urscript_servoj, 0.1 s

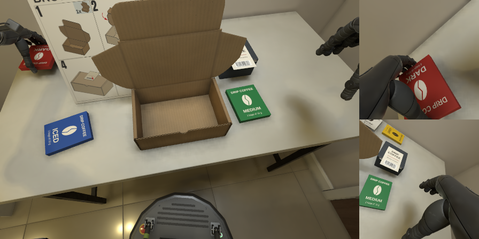R joints 6 121 24 130 95 -59 56, 419 -279 217, 0 0 -100, 100 0 0, 96, tips 15 -12 123, 21 106 124, 4 106 125, -13 107 122, -28 104 102. L joints 92 67 -83 64 83 -49 7, 623 553 42, 4 0 -100, -99 -14 -4, 96, tips 16 21 118, 21 -114 120, 4 -113 121, -13 -112 118, -27 -102 103. Torso joints 174. Base. Head 4 50. Camera 154 6 457, 49 4 -87, 7 -100 -1
servoj([0.1031, 2.1140, 0.4107, 2.2726, 1.6581, -1.0291, 0.9770]) # right
rq_move(0) # right
set_thumb([0.015, -0.012, 0.123]) # right
set_index([0.021, 0.106, 0.124]) # right
set_middle([0.004, 0.106, 0.125]) # right
set_ring([-0.013, 0.107, 0.122]) # right
set_little([-0.028, 0.104, 0.102]) # right
servoj([1.6014, 1.1650, -1.4475, 1.1162, 1.4482, -0.8488, 0.1249]) # left
rq_move(0) # left
set_thumb([0.016, 0.021, 0.118]) # left
set_index([0.021, -0.114, 0.120]) # left
set_middle([0.004, -0.113, 0.121]) # left
set_ring([-0.013, -0.112, 0.118]) # left
set_little([-0.027, -0.102, 0.103]) # left
set_torso([0.174])
set_base([0.000, 0.000, 0.0000])
set_head([0.0662, 0.8777])

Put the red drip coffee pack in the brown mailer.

servoj([0.1021, 2.1140, 0.4103, 2.2730, 1.6572, -1.0283, 0.9778]) # right
servoj([1.6119, 1.2116, -1.3994, 1.1486, 1.5707, -0.9055, -0.0899]) # left
set_thumb([0.013, 0.014, 0.120]) # left
set_index([0.021, -0.101, 0.124]) # left
set_middle([0.004, -0.109, 0.122]) # left
set_ring([-0.013, -0.110, 0.119]) # left
set_little([-0.028, -0.105, 0.101]) # left
set_base([0.000, 0.000, -0.0003])
